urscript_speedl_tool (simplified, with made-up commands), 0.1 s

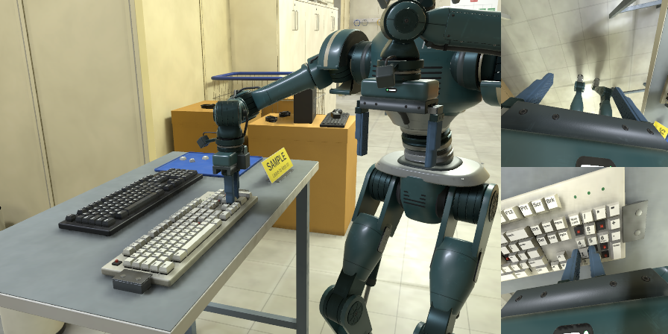R -56 380 1062, 0 100 0, 36 0 93, 17. L 233 191 725, 0 100 0, -72 0 70, 110. Base. Camera 419, -1 28 96, 100 3 0

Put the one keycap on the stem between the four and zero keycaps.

right: speedl(in_tool([0.000, 0.000, 0.000, 0.00, 0.00, 0.00]), a=5)
right: rq_move(180)
left: speedl(in_tool([0.000, 0.000, 0.000, 0.00, 0.00, 0.00]), a=5)
left: rq_move(0)
set_base([0.000, 0.000, 0.00])
